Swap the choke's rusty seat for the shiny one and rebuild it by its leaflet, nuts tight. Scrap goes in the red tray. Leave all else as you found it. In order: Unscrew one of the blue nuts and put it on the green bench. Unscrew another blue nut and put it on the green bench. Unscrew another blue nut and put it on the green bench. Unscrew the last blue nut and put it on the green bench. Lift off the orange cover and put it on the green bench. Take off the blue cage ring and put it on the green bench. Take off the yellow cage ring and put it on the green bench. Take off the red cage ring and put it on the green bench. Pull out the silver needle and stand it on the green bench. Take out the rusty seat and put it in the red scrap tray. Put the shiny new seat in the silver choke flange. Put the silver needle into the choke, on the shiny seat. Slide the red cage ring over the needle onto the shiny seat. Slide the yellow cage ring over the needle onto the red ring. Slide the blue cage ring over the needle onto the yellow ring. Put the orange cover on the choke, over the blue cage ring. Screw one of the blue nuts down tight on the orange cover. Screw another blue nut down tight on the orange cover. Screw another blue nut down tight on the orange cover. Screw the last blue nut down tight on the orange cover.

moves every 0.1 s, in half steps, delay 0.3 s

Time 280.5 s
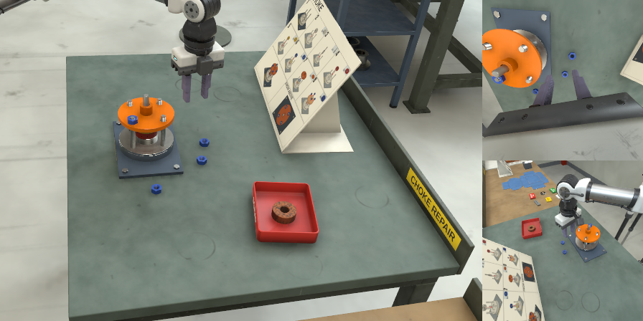C540 R486697536499600500578501563036e405641577

R506562503500464497500
R501542501500478497500
R500522500
R500508500500498500500
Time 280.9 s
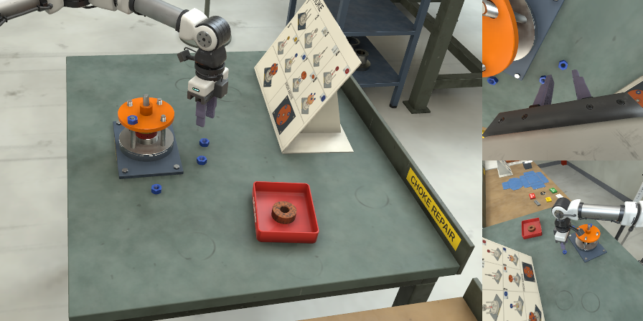C540 R490713538499600500545500589036e408647576

hold
hold
hold
R500518497
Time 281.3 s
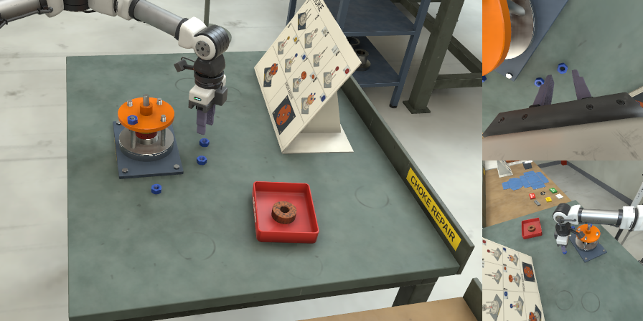C540 R490717538500600500539500592036e408649576

R500536497500502500500
R500546497
R500544500
R500536500
R500526500
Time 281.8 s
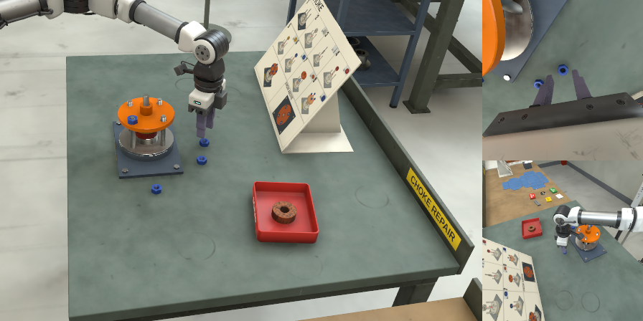C540 R490722538500600500540500592036e408652576

R500512500
R500504500
hold
R500500500500500500464
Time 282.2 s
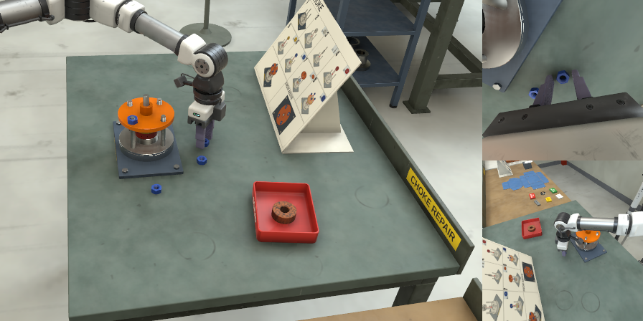C540 R490729538500600500540500592036e409655575

hold
hold
hold
hold
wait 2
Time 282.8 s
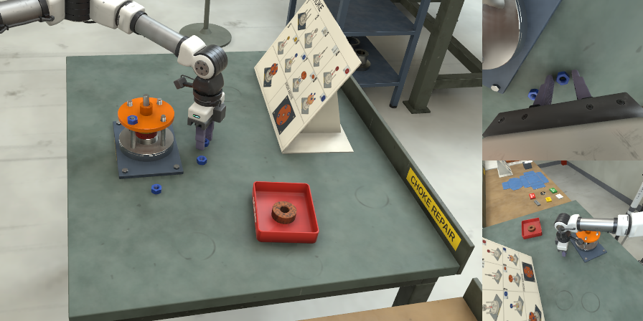C540 R490729538500600500540500592030e409655575

hold
R500476500500490500500
R500450500500478500500
R496418501500456500500
R490400501500434500500
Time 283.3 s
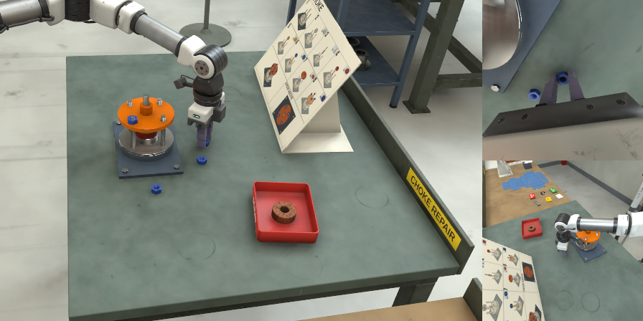C540 R490727538500600500537500593021e408654576

R484390501500414500500
R476394503499404501500
R467406503499398501500
R460422504500396503500
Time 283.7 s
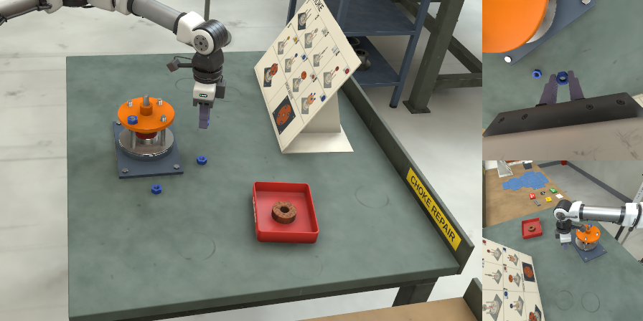C540 R489711538501600500502500600021e407647576

R455440504500394503500
R450454505500394500500
R443470506500394500500e454476526
R437482506499396501500e453490529
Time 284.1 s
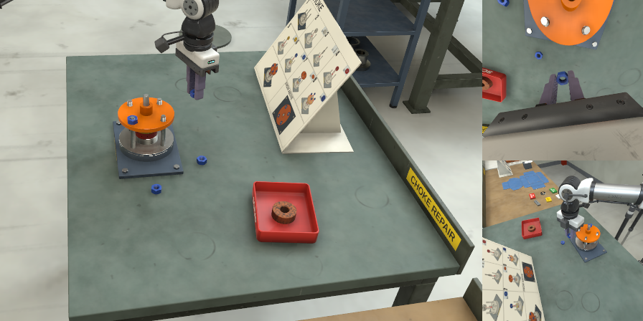C540 R482692539500600500434500575021e401633579

R437496506499398501500e456512535
R443504506499404501500e459506529
R457512504499426501500e468498518
R474516502500452503500e483494508
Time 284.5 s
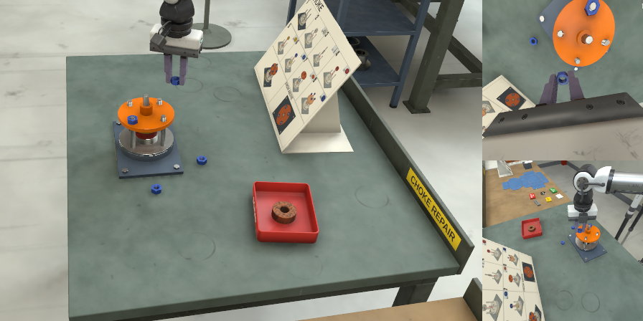C540 R469686540501600500400501508021e391627584

R490512501501476501500
hold
R500500500500500500500
hold
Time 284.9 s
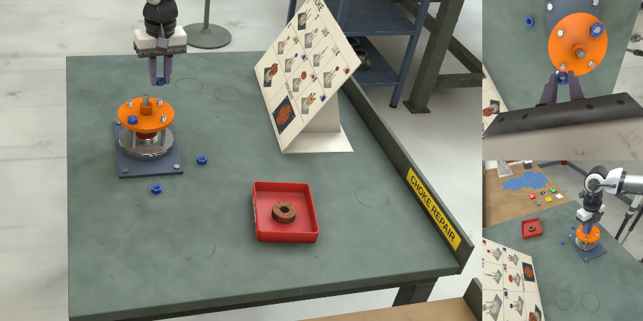C540 R461689541500600500408500461021e384627588

hold
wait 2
R500518497
R500536497
R500542497
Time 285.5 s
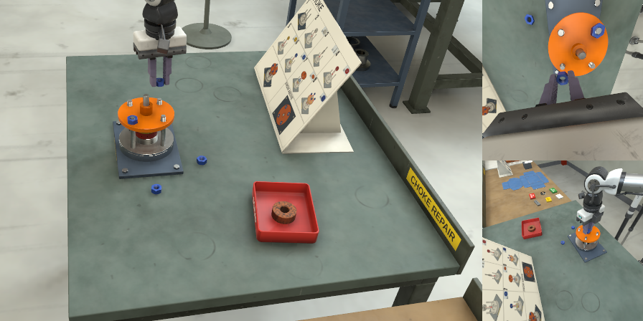C540 R461689541500600500408500461021e384627588

R501540499
R500530500
R500520500
R500514500
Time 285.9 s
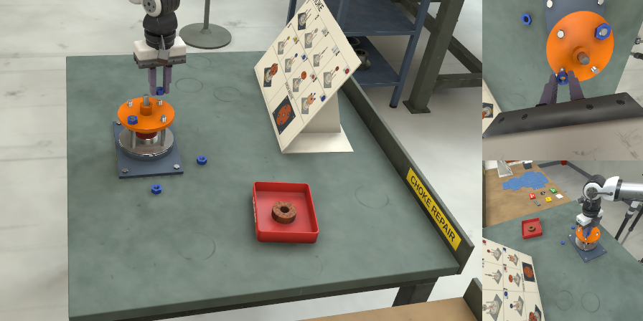C540 R461697540500600500408500461021e385630589

R500514500
hold
hold
R499504499500546500500
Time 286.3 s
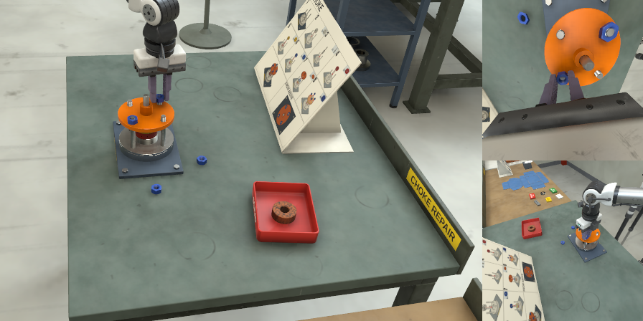C540 R462700541500600501408500460021e386632589

R499504499500594500500
R500504500500614500500
R500504500500616500500
R501504499500616500500e501532507
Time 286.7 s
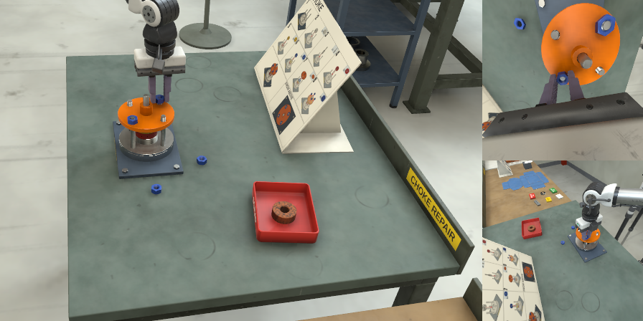C540 R462701541500600501400500492021e386633590

R501504499500616500500
R501504499500616500500
R501504499500616500500
R501504499500616500500
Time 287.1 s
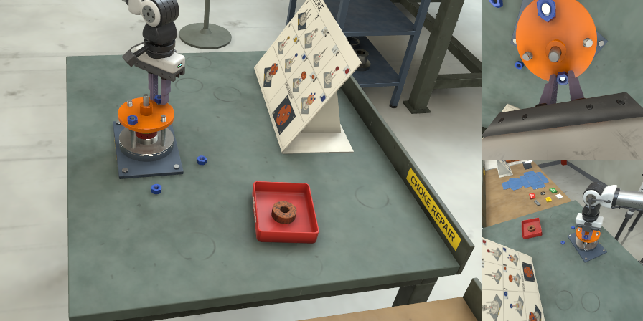C540 R461701541500600500420500560021e386637591

R501504499500616500500
R501504499500616500500
R501504499500616500500
R501504499500616500500
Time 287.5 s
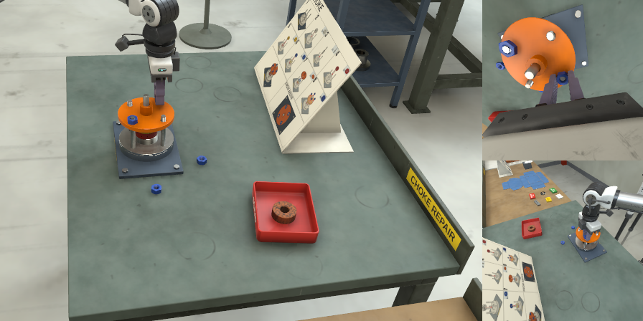C540 R461701541500600500491500600021e386641591

R502504496500616500500
R502504496500616500500
R502504496500616500500
R500504497500618500500e500520503
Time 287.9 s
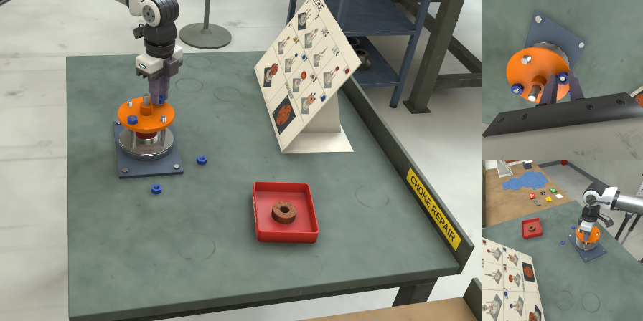C540 R461701541500600500568500573021e386644592

R500504497500618500500
R500504497500616500500
R500504497500616500500
R500504497500616500500
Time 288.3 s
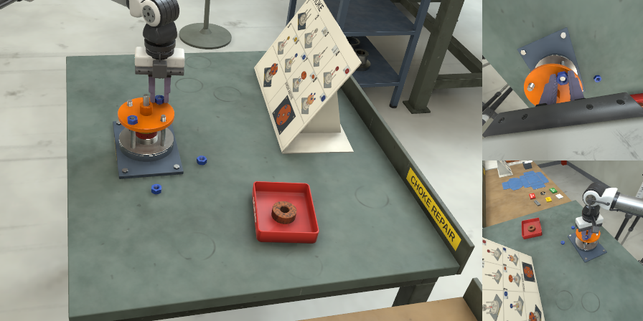C540 R462701541500600500599500488021e387648592

R499504496500616500500
R499504496500616500500
R499504496500616500500
R500504497500616500500
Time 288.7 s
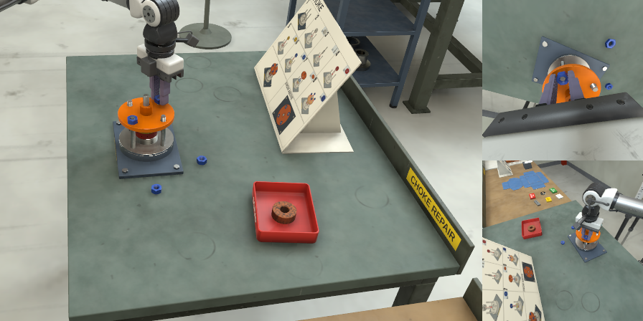C540 R462701541500600500558500418021e387650592

R500504497500610500510e503520500
R499504499500570500500
R499504499500528500500
hold
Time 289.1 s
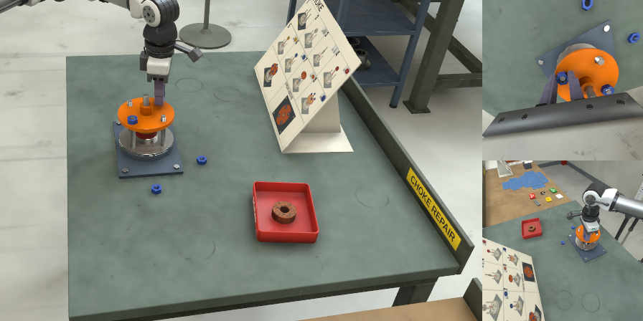C540 R462701541500600500480500402021e387652592

R500500500500492500500
R500500500500452500500
R500500500500408500500
R500500500500386500500
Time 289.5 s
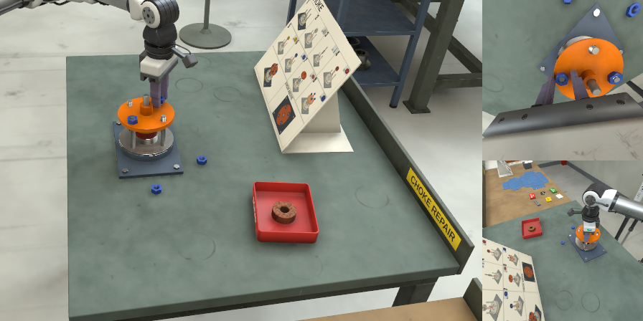C540 R461701540500600500470500405031e387653592

R500500500500380500500
R500500500500380500500
R500500500500380500500
R500500500499380499500
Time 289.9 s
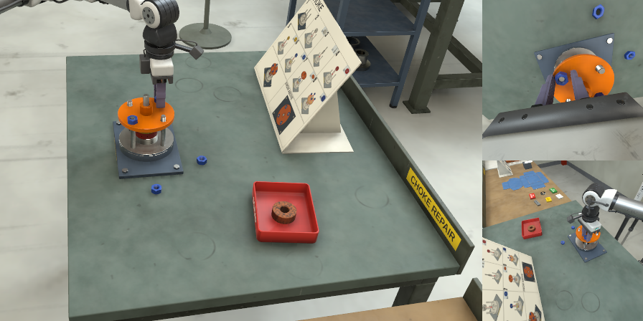C540 R461701540500600500533500406031e387652592

R500500500499380499500
R500500500499382501500
R500500500499382501500
R500500500500380500500
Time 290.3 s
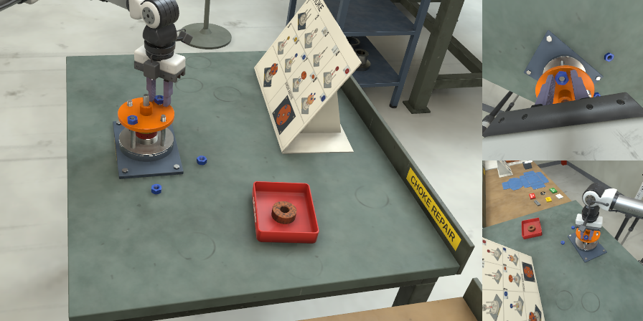C540 R462701540500600500594500465031e387649592

R500500500500380500500
R500500500500380500500
R500500500500380500500
R500500500500380500500e497492500
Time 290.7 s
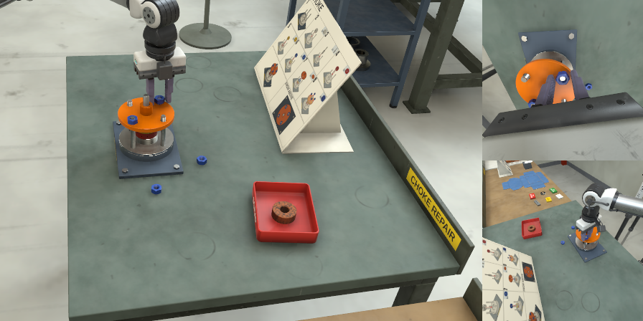C540 R462701540500600500587500549031e387647592

R500498500500382500500
R500498500500382500500
R500500500500380500500
R500502500500380500500
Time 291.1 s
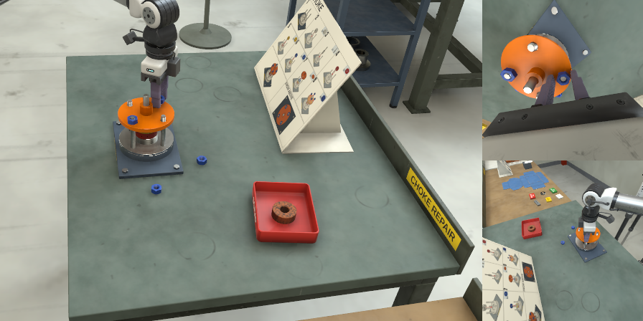C540 R461702540500600500518500598031e387644592

R500500500500380500500
R500498500500380500500
R500500500500382500500
R500500500500382500500e496484498
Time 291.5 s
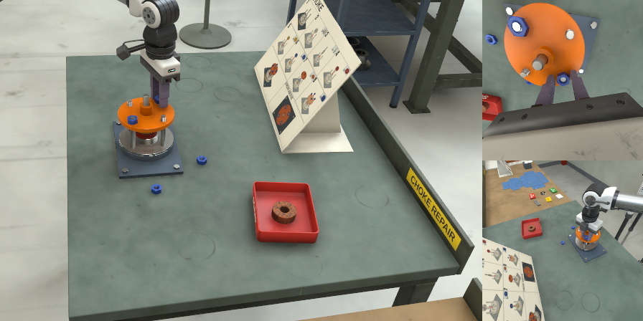C540 R461702541500600500437500577031e386640591

R500500500500388500469
R500500500500428500500
hold
R500500500500496500500
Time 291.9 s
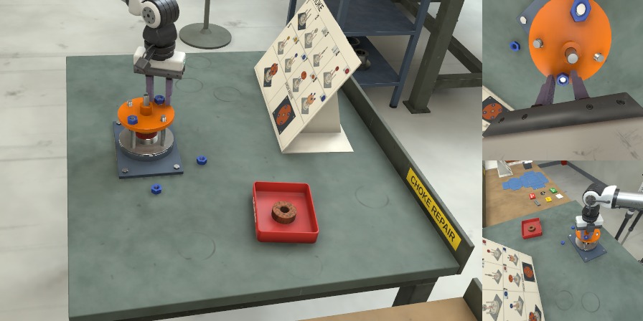C540 R461701541500600500400500492031e386635590

hold
hold
hold
hold
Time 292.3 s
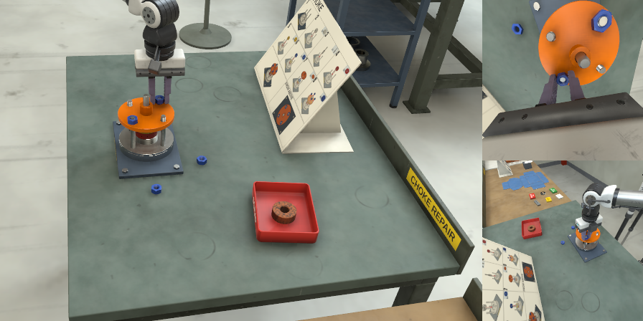C540 R462701540500600500402500480022e386634590

R500500500500548500500
R500500500500598500500
R500500500500618500500
R500500500500620500500
R500500500500620500500
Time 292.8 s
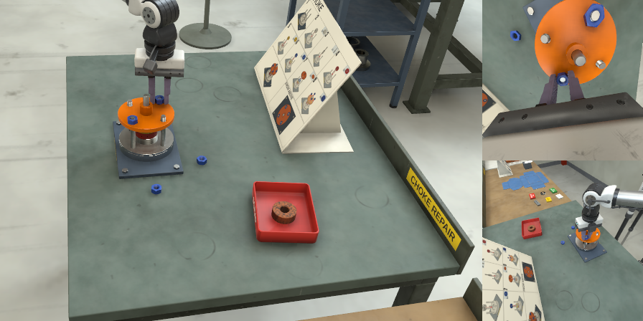C540 R461701540500600500400500503021e386635590

R503500500500620500500e500524506
R503500500500620500500
R503500500500620500500
R501500499500620500500
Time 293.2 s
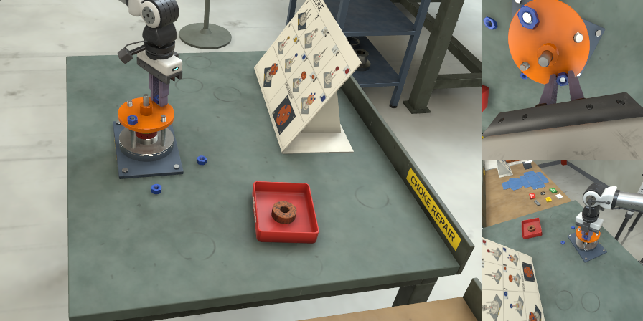C540 R461701541500600500447500585021e386641591

R503500497500620500500
R503500497499620499500
R503500497499620499500
R503500497500620500500
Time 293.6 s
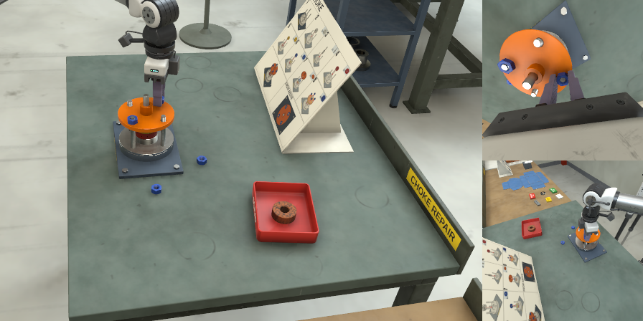C540 R461702541500600500531500595021e386644592

R502500496499620499500e501518501
R502500496499620499500
R502500496500620500500
R500500494500620500500
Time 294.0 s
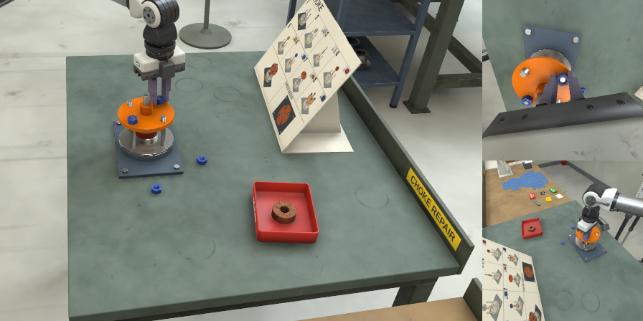C540 R461702541500600500588500547021e386646592

R500500494499620499500
R500500494500620500500
R499500496500620500500
R499500496500620500500e503518500
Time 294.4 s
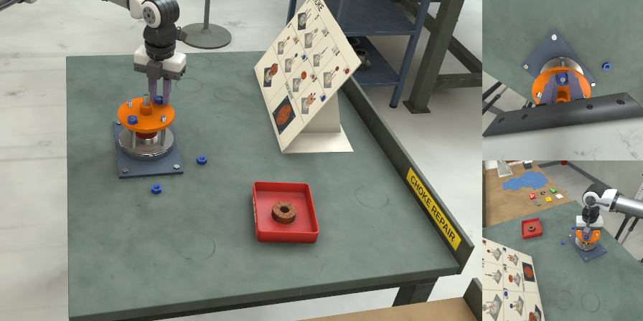C540 R462702541500600500593500463021e387649592

R499500496500620500500
R499500496500620500500
R497500497500612500510
R497500497500572500500
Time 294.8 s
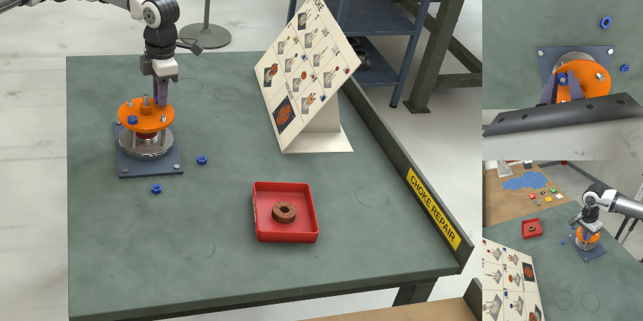C540 R462702541500600500520500402021e387652592

R497500497500528500500
R499500499
R500502500500492500500
R500502500499450501500
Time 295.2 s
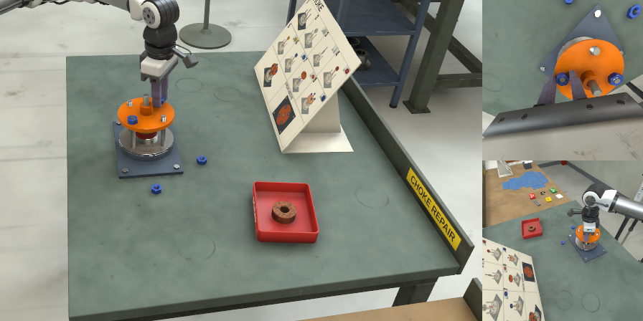C540 R462702540500600500467500406031e387653592

R500500500499408501500
R500498500500386500500
R500500500500380500500
R500500500500380500500e501496499
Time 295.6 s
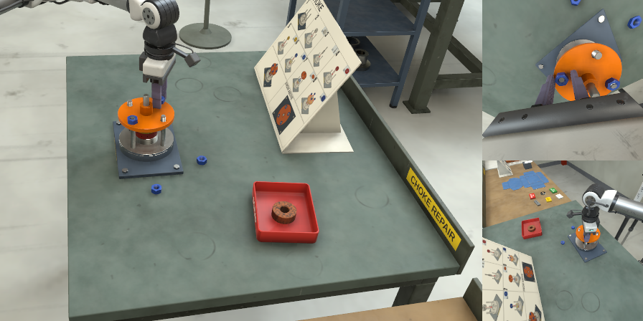C540 R462702540500600500500500400031e387652592

R500500500500380500500
R500500500500380500500
R500500500499380501500
R500500500499380501500
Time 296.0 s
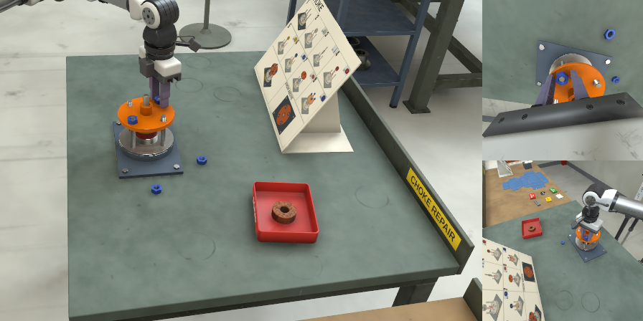C540 R462702540500600500569500428031e387651592

R500500500500382500500
R500500500500382500500
R500500500500380500500
R500500500500380500500e496490501
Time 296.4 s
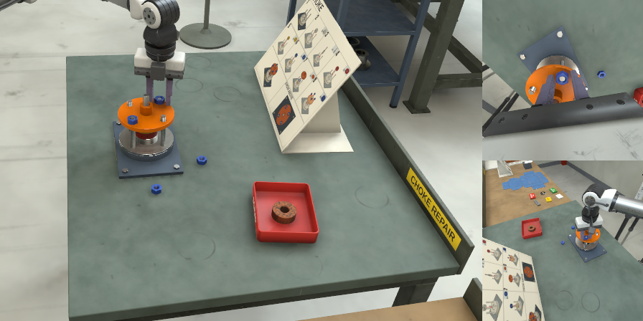C540 R462702540500600500598500518031e387648592

R500500500500380500500
R500500500500380500500
R500498500500380500500
R500498500500382500500e497490500
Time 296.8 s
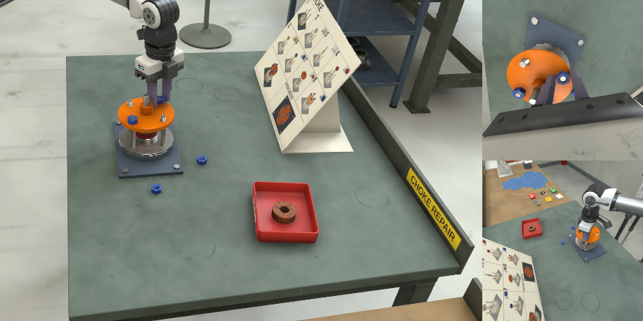C540 R461702540500600500559500581031e387646592

R500500500500382500500
R500502500500380500500
R500500500500380500500
R500498500500380500500
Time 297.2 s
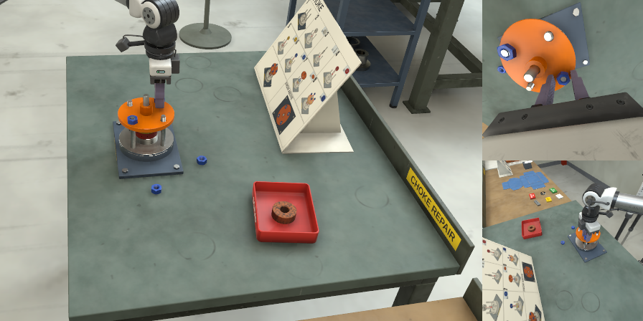C540 R461702540500600500476500597031e386643592

R500500500500380500500
R500500500500382500500
R500500500500390500469
R500500500500430500500
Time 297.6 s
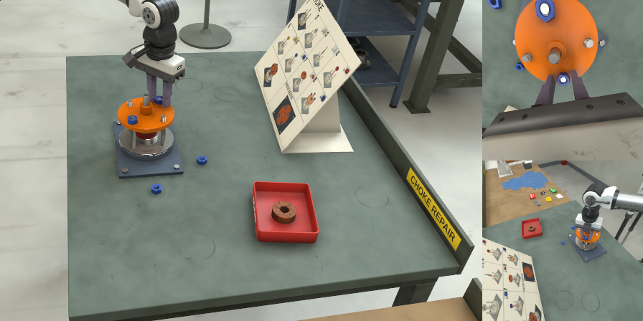C540 R461702540500600500406500534031e386638591

R500500500500472500500
hold
hold
hold
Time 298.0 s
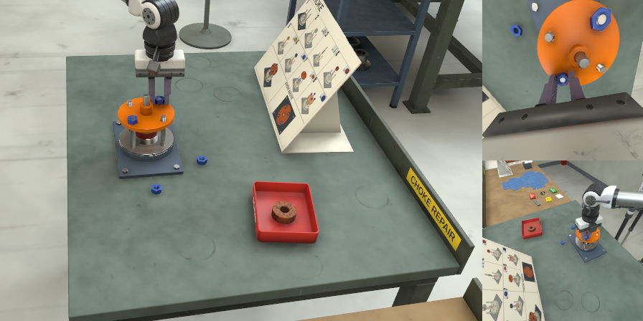C540 R462702540500600500402500481022e386635590

R500500500500550500500e500518506
R500500500500598500500
R500500500500618500500
R500500500500618500500
R500500500500620500500
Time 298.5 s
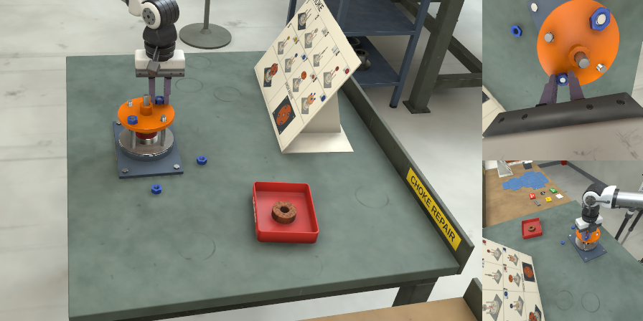C540 R461702540500600500400500505021e386637591

R503500500500620500500
R503500500500620500500
R503500500500620500500
R501500499500620500500e504524502
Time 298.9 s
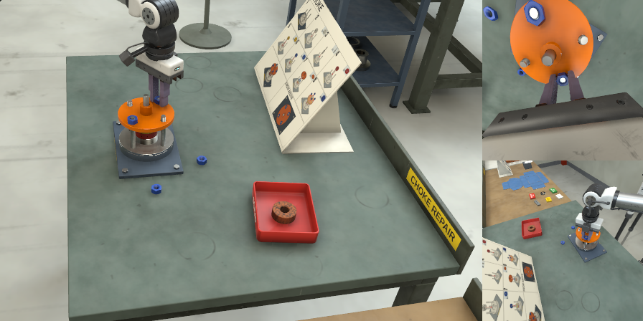C540 R461702541500600500431500572021e386640591

R503500497499618499500
R503500497499620499500
R503500497500620500500
R503500497500620500500
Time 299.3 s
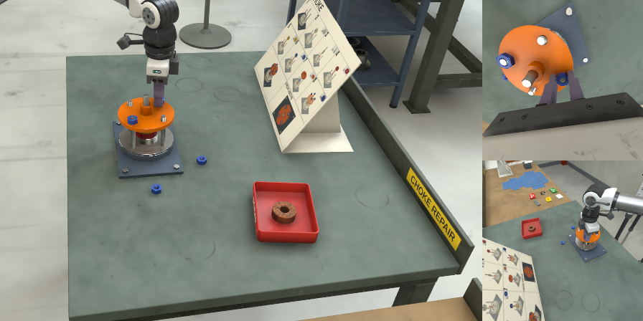C540 R461702541500600500511500599021e386644592

R502500496499620499500
R502500496499620499500
R502500496500620500500
R500500494500620500500
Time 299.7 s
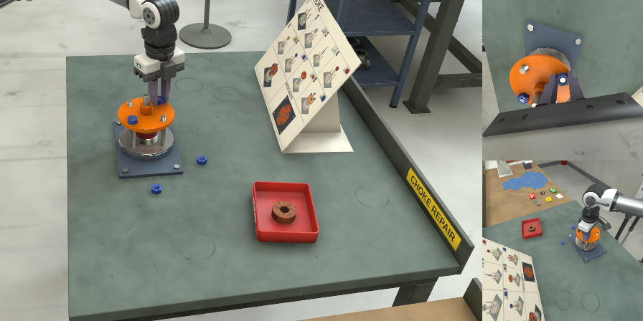C540 R461702541500600501588500547021e387648592

R500500494499620499500
R500500494500620500500e503518500
R499500496500620500500
R499500496499620501500
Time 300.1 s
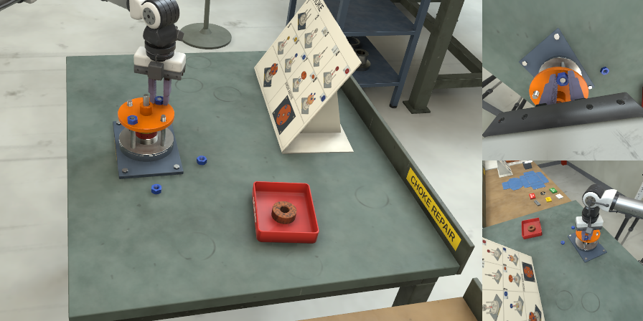C540 R462702541500600501593500462021e387649592

R499500496499620501500
R499500496500620500500
R497500497500612500510
R497500497499572501500
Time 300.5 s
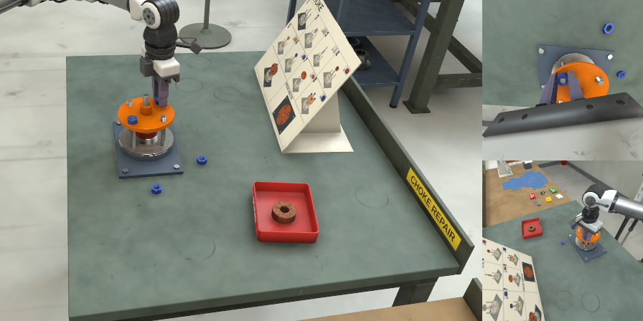C540 R462702541500600500541500409021e387652592

hold
R497500497500504500500
hold
hold
